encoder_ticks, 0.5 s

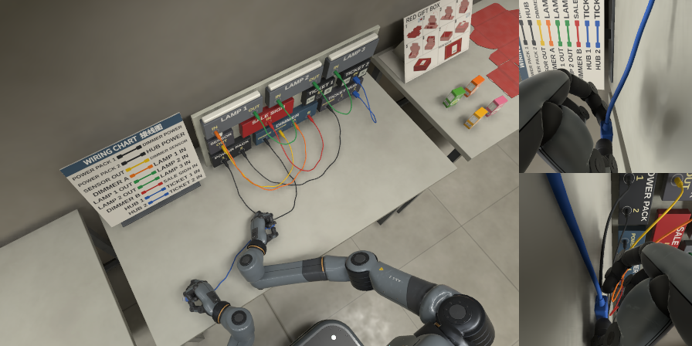R joints 49 5 -74 50 -9 -101 65, 618 -107 9, -4 -80 -60, 95 -21 22, 16, tips 17 24 108, 26 69 109, 6 44 75, -13 40 67. L joints 25 57 -65 108 -27 -75 52, 569 275 56, 39 71 -59, -92 32 -22, 4, tips 16 -32 107, 25 -60 110, 6 -45 63, -14 -43 57. Torso joints 640. Base. Camera 324 172 1279, 34 -26 -90, -60 -80 0
2605,2102,1208,2613,1941,902,2784,16,17,24,108,26,69,109,6,44,75,-13,40,67,2328,2696,1305,3276,1744,1194,2644,4,16,-32,107,25,-60,110,6,-45,63,-14,-43,57,640,0,0,2048

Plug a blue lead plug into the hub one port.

2606,2091,1206,2602,1941,902,2787,16,17,24,108,26,69,109,6,44,75,-13,41,66,2328,2695,1305,3275,1745,1194,2644,0,21,-55,94,23,-37,93,6,-45,63,-14,-43,57,640,0,0,2048
